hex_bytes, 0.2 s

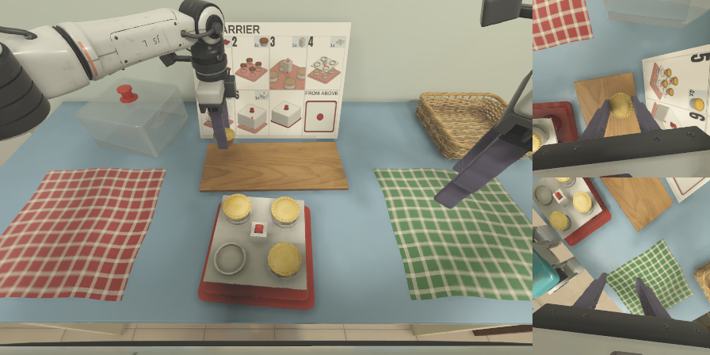R 276 259 195, 0 100 0, 71 0 71, 67. L -111 400 451, 0 100 0, 0 0 100, 50. Base. Head 0 52. Camera 1296, 0 79 62, 100 0 0

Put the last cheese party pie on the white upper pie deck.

8008008008008008007917FE7E968B8008008009D3800800800800800
